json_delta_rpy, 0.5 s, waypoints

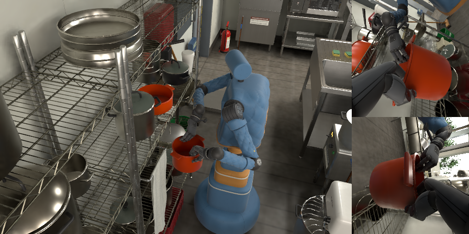R 325 308 1006, 56 29 -78, -37 93 8, 0, tips 17 38 123, 24 51 124, 6 58 125, -14 65 121. L 224 462 1007, 53 15 -84, -57 80 -21, 0, tips 17 -34 123, 24 -47 123, 6 -52 124, -14 -43 56. Camera -69 1729 2314, 24 -76 -61, -95 -31 1

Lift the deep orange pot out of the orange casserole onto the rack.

{"right": {"position": {"x": -0.6, "y": -1.0, "z": -118.4}, "rotation": {"roll": 0.2, "pitch": 0.0, "yaw": -0.4}, "thumb": {"thumb_x": 4.3, "thumb_y": 25.0, "thumb_z": -11.1}, "index": {"index_x": -1.0, "index_y": -10.7, "index_z": -4.9}, "middle": {"middle_x": 0.0, "middle_y": -13.0, "middle_z": -6.9}, "ring": {"ring_x": 0.0, "ring_y": -4.0, "ring_z": -0.7}}, "left": {"position": {"x": -0.7, "y": 0.0, "z": -119.1}, "rotation": {"roll": -0.3, "pitch": -0.2, "yaw": 0.2}, "thumb": {"thumb_x": 5.9, "thumb_y": -24.6, "thumb_z": -10.0}, "index": {"index_x": -1.0, "index_y": 10.7, "index_z": -5.3}, "middle": {"middle_x": 0.0, "middle_y": 17.0, "middle_z": -11.0}, "ring": {"ring_x": 0.2, "ring_y": 0.4, "ring_z": 0.4}}}
